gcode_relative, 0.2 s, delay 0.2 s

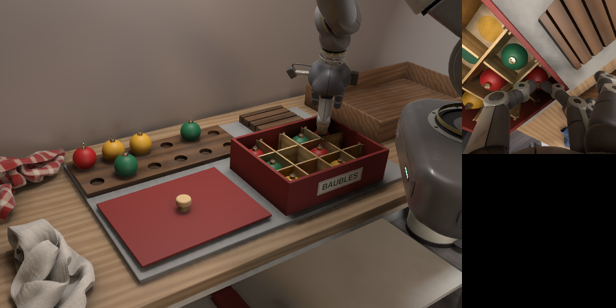R 275 -432 90, 0 -11 -99, -3 -99 11, 8, tips 0 -18 175, 30 109 168, 0 14 178, -30 110 168. Base. Camera 308 712 628, 15 -86 -49, -98 -19 3

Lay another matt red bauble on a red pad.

G91 G1 X0.0 Y0.0 Z8.7 A0.0 B0.0 C0.0 S11.7
M100 (index) 0.0 1.9 -1.1
M100 (ring) 0.0 2.3 -1.2
